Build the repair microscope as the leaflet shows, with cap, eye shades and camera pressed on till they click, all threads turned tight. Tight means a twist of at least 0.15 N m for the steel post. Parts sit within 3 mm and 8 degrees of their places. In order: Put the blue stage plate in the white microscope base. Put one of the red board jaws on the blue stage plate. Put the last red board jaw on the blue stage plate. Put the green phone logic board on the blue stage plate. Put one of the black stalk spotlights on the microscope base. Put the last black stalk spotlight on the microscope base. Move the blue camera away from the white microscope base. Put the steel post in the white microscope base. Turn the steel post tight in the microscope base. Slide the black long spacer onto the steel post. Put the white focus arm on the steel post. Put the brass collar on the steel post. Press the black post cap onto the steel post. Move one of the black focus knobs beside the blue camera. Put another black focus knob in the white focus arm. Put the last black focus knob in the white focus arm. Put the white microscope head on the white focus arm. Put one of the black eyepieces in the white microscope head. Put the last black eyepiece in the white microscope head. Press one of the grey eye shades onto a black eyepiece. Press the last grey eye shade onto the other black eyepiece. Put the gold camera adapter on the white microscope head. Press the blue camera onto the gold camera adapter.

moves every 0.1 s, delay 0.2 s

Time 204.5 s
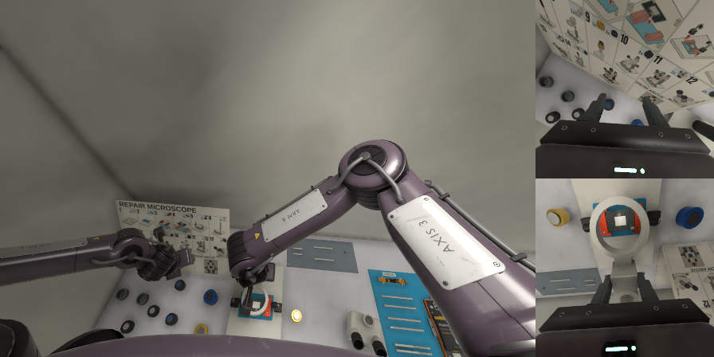C548 R493669304502597526400500507043e545554307 L427670310487594532593500536066e376560262 E505548

hold
R501500499500500500511
hold
hold
hold
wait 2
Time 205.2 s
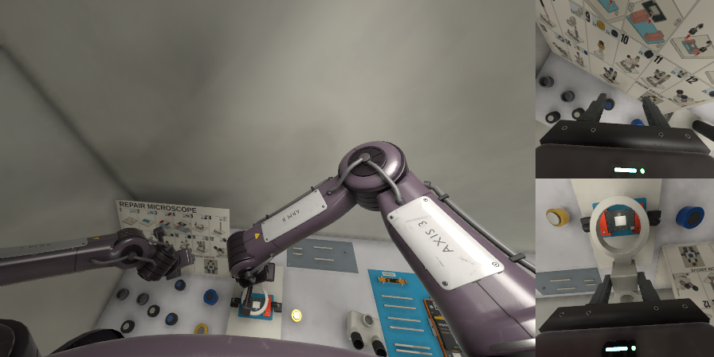C548 R493669304502596526400500507054e545555307 L427670310487594532593500536066e377560262 E505548

R501498498 L502499498
R501493498 L503501494500504500500
R501488499 L505505488500509499500
R501482498 L509510478500516497500
R502478498 L513514469501523496500
